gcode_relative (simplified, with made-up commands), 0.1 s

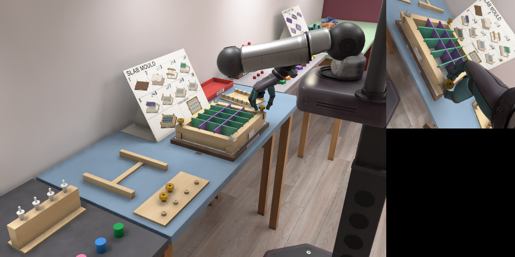R 356 -143 946, 0 -1 -100, 85 53 -1, 32, tips 15 23 124, 24 70 125, 6 70 125, -10 40 66, -21 39 60. Base. Camera -125 1206 1524, 46 -77 -44, -86 -52 1

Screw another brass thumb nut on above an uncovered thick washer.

G91 G1 X0.3 Y-0.6 Z-0.1 A0.1 B-0.2 C1.1 S32.2
